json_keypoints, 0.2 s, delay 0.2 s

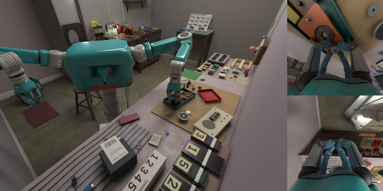R 369 -318 177, 0 1 -100, 3 100 1, 5, tips 0 -9 124, 9 0 124, 0 9 123, -9 0 123. L 356 430 66, 0 -1 -100, 80 60 -1, 20, tips 0 17 124, 17 0 123, 0 -17 124, -17 0 124. Base. Camera 984 138 598, -79 13 -60, 18 98 -2
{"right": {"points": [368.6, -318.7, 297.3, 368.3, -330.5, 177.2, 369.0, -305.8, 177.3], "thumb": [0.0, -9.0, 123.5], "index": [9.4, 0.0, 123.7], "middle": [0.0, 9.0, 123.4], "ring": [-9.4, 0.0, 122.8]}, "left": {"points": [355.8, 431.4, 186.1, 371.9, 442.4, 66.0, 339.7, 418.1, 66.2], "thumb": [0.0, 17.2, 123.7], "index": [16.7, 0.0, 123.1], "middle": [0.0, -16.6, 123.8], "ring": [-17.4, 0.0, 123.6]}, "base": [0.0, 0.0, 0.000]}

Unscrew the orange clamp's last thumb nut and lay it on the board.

{"right": {"points": [368.7, -318.7, 297.2, 368.5, -330.1, 177.1, 369.1, -306.0, 177.3], "thumb": [0.0, -8.8, 123.4], "index": [9.8, 0.0, 123.4], "middle": [0.0, 9.2, 122.7], "ring": [-9.1, 0.0, 122.6]}, "left": {"points": [356.5, 431.4, 185.7, 365.2, 437.6, 65.7, 347.6, 422.8, 65.8], "thumb": [0.0, 3.2, 114.9], "index": [-1.6, 0.0, 112.4], "middle": [0.0, 4.0, 111.1], "ring": [3.2, 0.0, 111.0]}, "base": [-0.2, 0.0, 0.000]}
